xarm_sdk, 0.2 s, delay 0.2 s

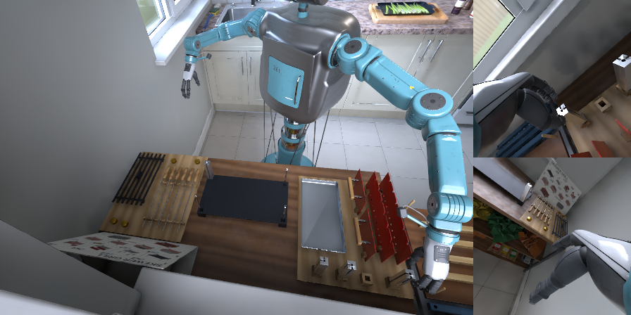R 386 -403 217, 0 0 -100, 90 43 0, 96, tips 15 -12 123, 21 106 124, 4 106 125. L 412 766 170, 0 0 -100, -77 -64 0, 38, tips 15 -20 125, 24 -73 126, 7 -74 126. Base. Camera 869 610 921, -37 -53 -76, -76 65 -8
right.set_servo_cartesian([385.8, -402.7, 217.5, -179.8, 0.0, 115.2])
right.set_gripper_position(850)
right.move_thumb(15.1, -12.0, 123.1)
right.move_index(21.2, 105.7, 124.2)
right.move_middle(4.1, 106.3, 125.3)
left.set_servo_cartesian([412.2, 765.6, 169.6, 180.0, 0.1, -50.3])
left.set_gripper_position(339)
left.move_thumb(15.1, -20.3, 124.6)
left.move_index(24.1, -73.5, 125.6)
left.move_middle(6.9, -73.6, 125.6)
base.move(0.0, 0.0, 0.0)

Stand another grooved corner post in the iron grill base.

right.set_servo_cartesian([385.6, -402.6, 217.5, -179.8, 0.0, 115.2])
right.move_thumb(15.0, -12.0, 123.1)
right.move_index(21.2, 105.6, 124.3)
left.set_servo_cartesian([412.1, 765.6, 169.6, 180.0, 0.0, -50.3])
left.set_gripper_position(340)
left.move_thumb(15.2, -20.0, 124.7)
left.move_middle(6.9, -73.7, 125.6)
base.move(0.1, -0.1, 0.0)
